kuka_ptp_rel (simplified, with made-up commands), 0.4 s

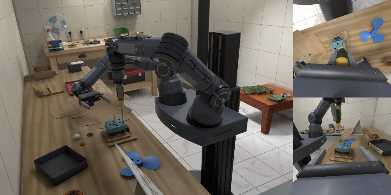R joints 46 63 35 73 21 93 56, 468 -207 131, -26 96 -7, 97 26 0, 110. L joints -2 47 60 91 -49 87 -130, 402 -26 229, 0 0 -100, 38 92 0, 29. Torso joints 499. Base. Camera 727 977 640, -38 -84 -38, -90 43 -5

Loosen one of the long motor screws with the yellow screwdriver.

L: PTP_REL {A1 -5.29, A2 -4.34, A3 -9.95, A4 -0.69, A5 6.19, A6 -4.33, A7 46.81}
L: GRIP(0.3)
